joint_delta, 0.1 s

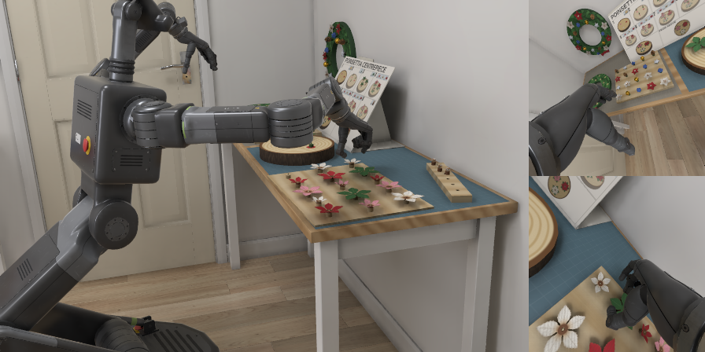R joints 104 51 -89 93 65 -66 47, 634 -268 53, 1 -2 -100, 100 0 1, 36, tips 15 12 112, 15 82 113, 6 44 74, -10 41 66, -22 39 59. L joints 117 73 -62 102 85 -98 28, 477 395 264, 0 0 -100, -100 0 0, 96, tips 15 12 123, 21 -106 124, 4 -106 125, -13 -107 122, -28 -104 102. Torso joints 157. Base. Camera -377 -1479 501, 48 82 -30, 85 -52 -5

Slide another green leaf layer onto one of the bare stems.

R489553499494504512496501t500500500i500500500m500500500r500500500l500500499 L499500499500499501500500 T501 B500500500
